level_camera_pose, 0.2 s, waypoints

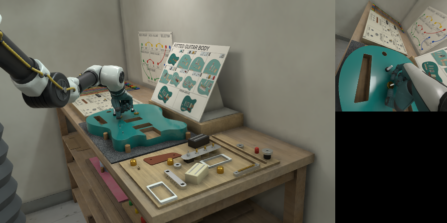R -223 383 1180, 0 100 0, 3 0 100, 13, tips 15 28 106, 21 67 108, 7 45 75, -10 41 67, -21 40 60. Base. Camera 1272, -2 30 95, 100 7 0
R444596545500600500503500600013t500500500i500500500m500500500r500500500l500500500 B500500500

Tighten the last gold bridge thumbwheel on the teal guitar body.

R444595545500600500504500600002t492508499i507491498r500500499l499500499 B499500500
